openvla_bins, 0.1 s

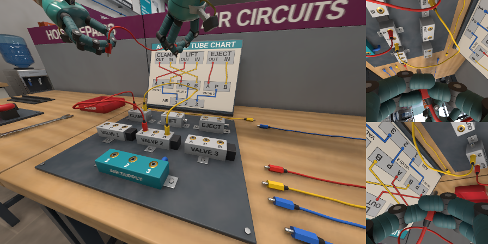R -18 -206 350, -27 35 90, -75 51 -42, 0, tips 0 -8 130, 12 0 128, -12 13 131. L -196 -197 328, 75 61 26, 31 -67 68, 0, tips 0 9 130, 12 0 128, -12 -12 131. Base. Head 0 26. Camera 1059, 0 -90 -43

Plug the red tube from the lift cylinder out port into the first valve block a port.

128 128 128 128 128 128 0 128 128 128 128 128 128 128 128 128 128 128 128 128 128 128 0 128 128 128 128 128 128 128 128 128 128 129 129 128 128
